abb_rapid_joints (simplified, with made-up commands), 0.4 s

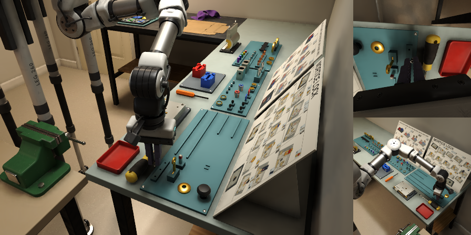R joints -13 105 107 96 76 72 -4, 691 -288 51, 0 0 -100, -97 -26 0, 8. Torso joints 625. Camera 967 -723 529, -36 75 -56, 91 42 -2
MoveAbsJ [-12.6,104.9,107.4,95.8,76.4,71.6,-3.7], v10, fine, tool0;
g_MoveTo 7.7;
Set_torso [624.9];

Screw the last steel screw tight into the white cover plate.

MoveAbsJ [-20.5,109.9,107.6,106.6,74.7,68.6,-37.3], v150, fine, tool0;
g_MoveTo 0.0;
Set_torso [623.0];
